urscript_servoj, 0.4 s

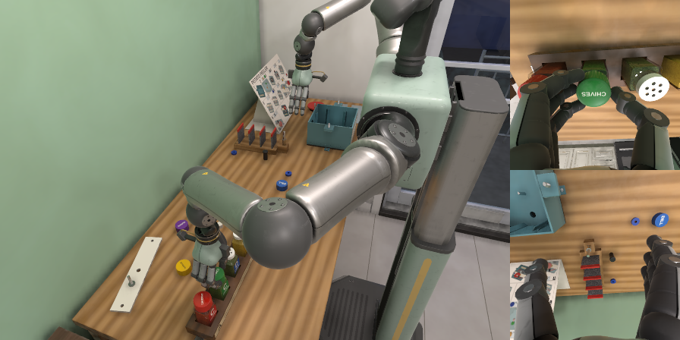R joints -19 129 23 130 -64 26 61, 400 -335 269, 1 0 -100, 0 100 0, 126, tips 0 -75 145, 23 74 147, 0 74 147, -23 74 147. L joints 119 71 -133 115 -73 2 -147, 426 414 113, 0 0 -100, -13 -99 0, 43, tips 0 29 144, 23 -22 145, 0 -32 147, -23 -19 145. Torso joints 786. Base. Camera 93 856 859, 33 -73 -60, -93 -37 -5
servoj([-0.3264, 2.2456, 0.4078, 2.2776, -1.1226, 0.4566, 1.0664]) # right
rq_move(0) # right
set_thumb([0.000, -0.075, 0.145]) # right
set_index([0.023, 0.074, 0.147]) # right
set_middle([0.000, 0.074, 0.147]) # right
set_ring([-0.023, 0.074, 0.147]) # right
servoj([2.0750, 1.2468, -2.3139, 2.0011, -1.2715, 0.0317, -2.5701]) # left
rq_move(169) # left
set_thumb([0.000, 0.029, 0.144]) # left
set_index([0.023, -0.022, 0.145]) # left
set_middle([0.000, -0.032, 0.147]) # left
set_ring([-0.023, -0.019, 0.145]) # left
set_torso([0.786])
set_base([0.000, 0.000, 0.0000])

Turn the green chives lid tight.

servoj([-0.3243, 2.2440, 0.4070, 2.2792, -1.1235, 0.4562, 1.0663]) # right
servoj([2.1030, 1.2486, -2.2914, 2.0070, -1.3132, 0.0568, -2.5391]) # left
rq_move(148) # left
set_thumb([0.000, 0.036, 0.144]) # left
set_index([0.023, -0.032, 0.146]) # left
set_middle([0.000, -0.038, 0.147]) # left
set_ring([-0.023, -0.031, 0.146]) # left
set_base([0.000, 0.000, 0.0002])
